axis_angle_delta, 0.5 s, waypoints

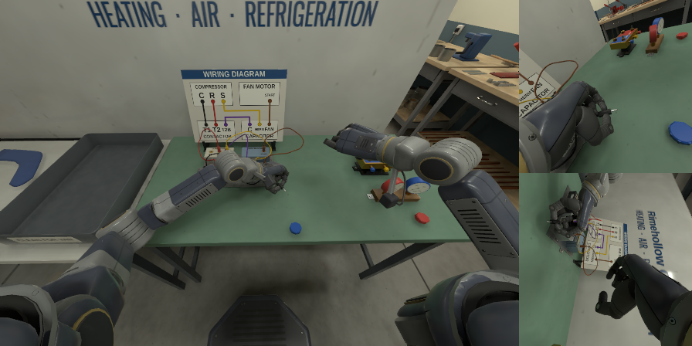R 507 -253 236, 75 -15 -64, 34 92 19, 15, tips 17 25 107, 17 68 108, 7 43 74, -10 40 66, -21 39 60. L 487 -89 73, -7 -33 -94, -73 67 -18, 1, tips 18 -34 107, 19 -56 108, 7 -44 65, -9 -41 58, -21 -41 52. Base. Camera 112 -3 570, 67 -2 -74, -2 -100 0

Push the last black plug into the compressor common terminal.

right position: 0.0 0.0 0.0; gripper: 1.6; thumb: 0.0 -0.1 0.0; index: 0.0 0.0 0.1; middle: 0.0 0.1 -0.1; ring: 0.0 0.0 0.0; little: 0.0 0.0 0.0
left position: 3.3 10.8 4.2; rotation: 0.15 -0.82 -0.55 29.1; gripper: 0.0; thumb: 0.0 -0.4 -0.2; index: 0.1 0.4 -0.2; middle: 0.0 -0.1 -0.1; ring: 0.0 -0.2 -0.1; little: 0.0 0.0 -0.1
base: 0.0 0.0 0.0
